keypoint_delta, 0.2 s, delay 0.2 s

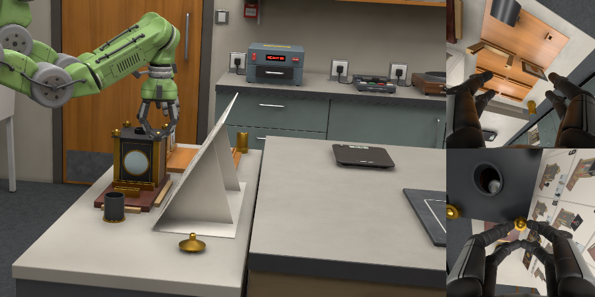R -148 374 1565, 0 100 0, 100 0 10, 17, tips 18 -16 146, 18 17 146, -18 5 143, -18 -6 142. L -156 371 1927, 19 98 6, -30 0 96, 93, tips 18 54 147, 18 -54 146, -18 -54 147, -18 54 147. Base. Camera 543, 1 25 97, 100 -6 0

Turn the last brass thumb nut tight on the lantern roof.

R500501500496500497505500501t500499500i500501500m500501500r500499500 L500500500499500504502500496t500500500i500500500m500500500r500500500 B500500500
